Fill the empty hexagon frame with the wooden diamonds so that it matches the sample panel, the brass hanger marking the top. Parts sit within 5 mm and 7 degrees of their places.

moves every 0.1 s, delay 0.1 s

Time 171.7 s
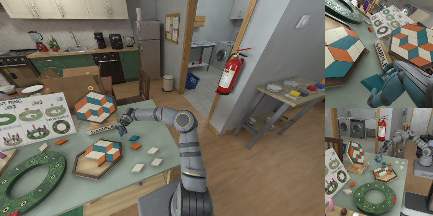C538 R427646365500600499409501541021t513516591i514561592m506537555e521580327

R473500450499476500500
R474499450499476501500
R474499450499476501500
R474499450499476501500e482517506
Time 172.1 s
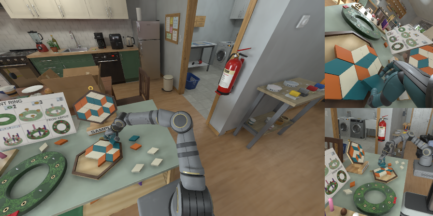C538 R418646348501600498401501514021t513516591i514561592m506537555e518583328

R474500451499477500500
R474500452499478500500
R476500455499479501500
R479500460499481501500
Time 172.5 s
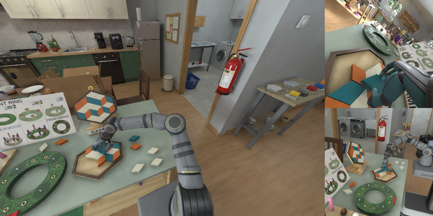C538 R410646333501600498401501490021t513516591i514561592m506537555e511588329

R484501468499484501500
R489505478499489501500
R494508488
R498508495
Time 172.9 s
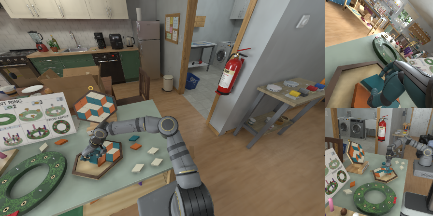C538 R402646319501600497405500467021t513516591i514561592m506537555e504591329

R500504499500499500500
hold
hold
hold
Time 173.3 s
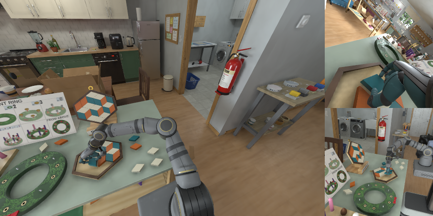C538 R402648318500600497406499465021t513516591i514561592m506537555e503593329

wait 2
R500504499500501500500
R500509499499502499500
R500512499
R501512501
R501508503500501500500
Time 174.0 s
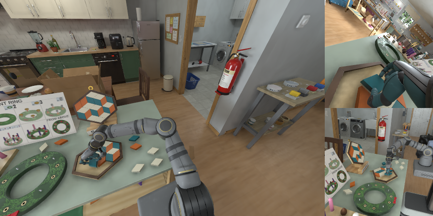C538 R402651318501600496406500467021t513516591i514561592m506537555e502593329

R502504504
R501501505
R501500504
hold
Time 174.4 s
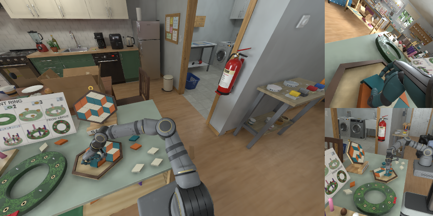C538 R402653319501600496405500467021t513516591i514561592m506537555e502594329

hold
hold
Rt501502499i500498499
Rt500499500i500499500
Ri500501500
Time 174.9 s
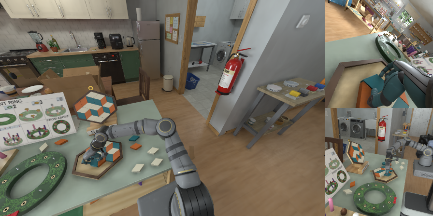C538 R402653319501600496405500467021t514516591i514561592m506537555e502594329

Rt499498500i500502500
Rt499497500i499505500m500500501
R501497501i499505500m500500504
R502488501m500500505e503498500
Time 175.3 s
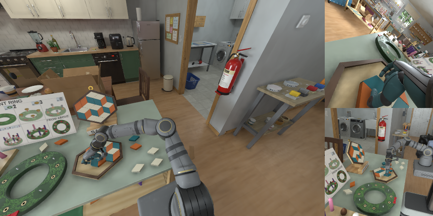C538 R402653319501600496405500467024t513514591i514563592m506537555e502594329

R504478503500502500500m500500505e506494500
R514473511500507500500m500500504e518485500
R526474522501514500500e530478500
R537481531501519500500e540472498
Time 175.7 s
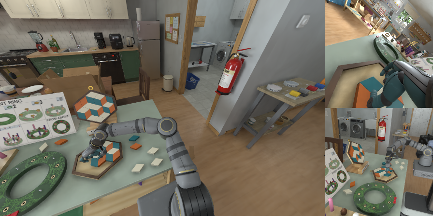C538 R403648320501600496405500470027t513512591i513567592m506536560e505592329

R542488536501522499500e543472495
R544493537500523499500m500500501
R544495538500524499500
R544495538500524499500
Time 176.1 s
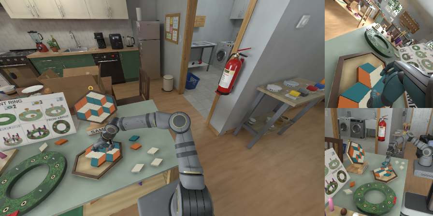C538 R416643331501600497400501493027t513512591i513567592m506536562e518583328

R544495538500524499500
R544494538501523499500e530479482
R544495538501523499500e527481481
R544495538501523499500e524482481
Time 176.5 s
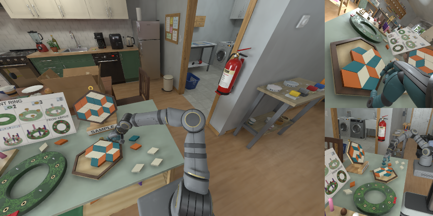C538 R430641344501600497402501521027t513512591i513567592m506536562e530575323

R543495537500524500500e520482480
R542495536500523500500e516483481
R540496534501522500500e512485482
R535496530501519499500e508488485
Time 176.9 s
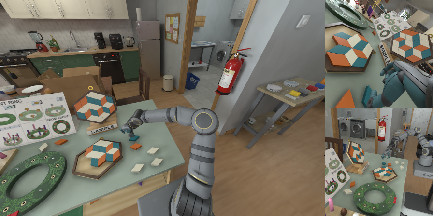C538 R443640355500600497410501544027t513512591i513567592m506536562e537569316

R529496525501516499500e505490488
R521497519500511499500e502493491
R515498513500508500500e501495494
R508499507
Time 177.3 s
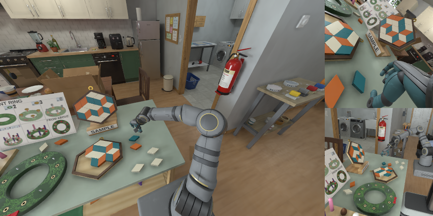C538 R455638366500600498423501563027t513512591i513567592m506536562e540565312

R504499503
hold
hold
hold
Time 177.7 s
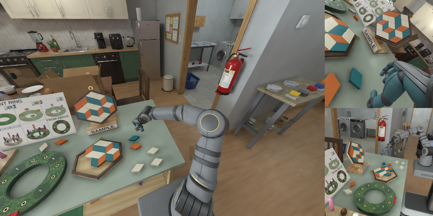C538 R457638367500600498425501566027t513512591i513567592m506536562e540565311

B500502500
B499510499
B498522499
B496534499
B495544499
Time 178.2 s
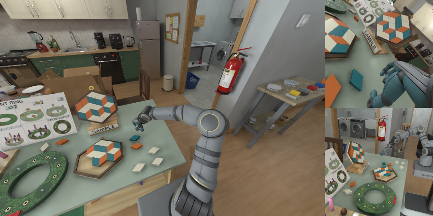C538 R457638367500600498425501566027t513512591i513567592m506536562e539565311

B494553498
B494561497
B494567497
B493571497
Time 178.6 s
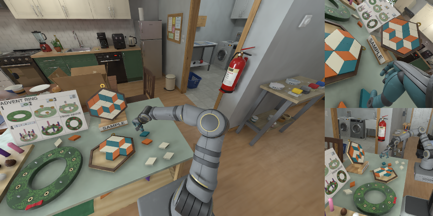C538 R457638367500600498425501566027t513512591i513567592m506536562e540565311

B493573497
B493572497
B493569497
B493564498
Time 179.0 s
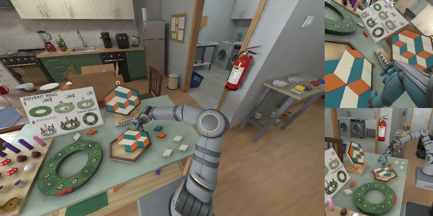C538 R457638367500600498425501566027t513512591i513567592m506536562e540565311

B494558498
B495549498
B496539498
B497528499
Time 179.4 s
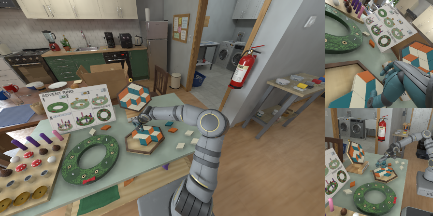C538 R458638367500600498425501566027t513512591i513567592m506536562e541565311

B498517500
hold
hold
hold
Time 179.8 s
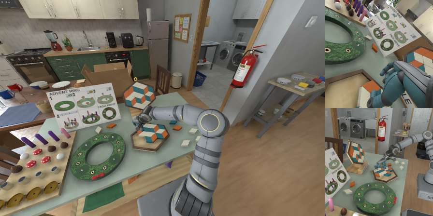C538 R458638367500600498425501566027t513512591i513567592m506536562e541565311

hold
hold
hold
R510501501500503500500
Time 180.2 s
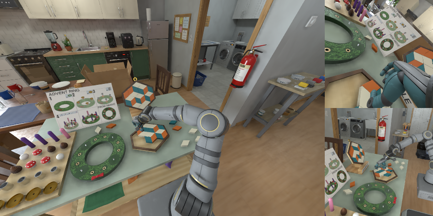C538 R457638367500600498425501566027t513512591i513567592m506536562e540565311

R522502503500507500500
R540503505500512500500
R553504507500516500500
R562506508500519499500
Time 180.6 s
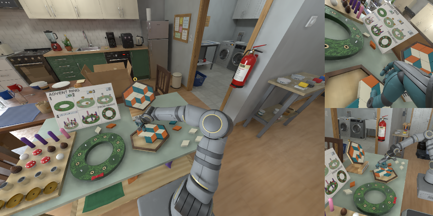C538 R461639368500600498428501569027t513512591i513567592m506536562e542563308

R566507508500521499500e510485467
R567507508500521499500e508487469
R567506508500521500500e507489471
R567506508500521499500e504490475
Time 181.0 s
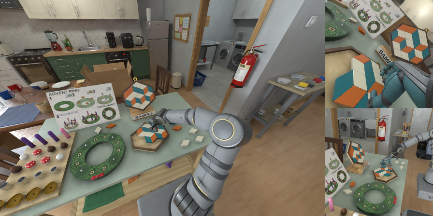C538 R484641371500600499447501585027t513512591i513567592m506536562e546558297

R567506508500521499500e502492478
R567506508501521499500e500494482
R568507508501521499500
R567507508501521500500
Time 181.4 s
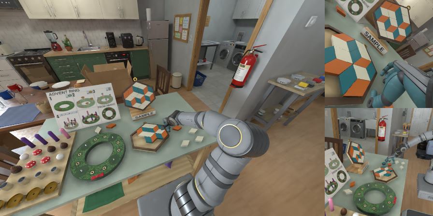C538 R504643373500600499467501594027t513512591i513567592m506536562e547555289

R567507508500521499500
R567506508500521500500
R567506508500521499500
R564506508500521499500
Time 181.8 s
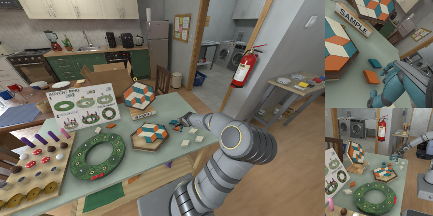C538 R530645376500600499494500600027t513512591i513567592m506536562e547554287

R559507508500519499500e506504506
R548511506500515499500
R536517504500511500500
R520519502
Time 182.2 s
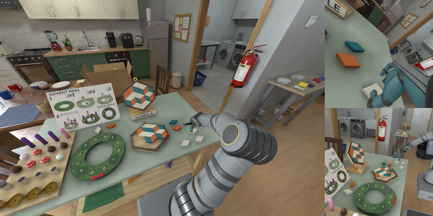C538 R550648378500600500516501599027t513512591i513567592m506536562e549556288

R509517501500503500500
R502511501
hold
hold
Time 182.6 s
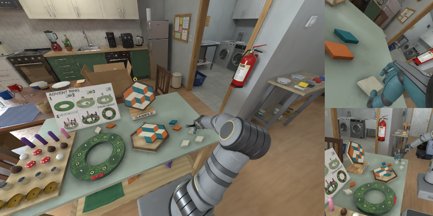C538 R555654379500600500521500598027t513512591i513567592m506536562e549557292

R500500500
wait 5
R500500501
hold
hold
R499500501
hold
hold
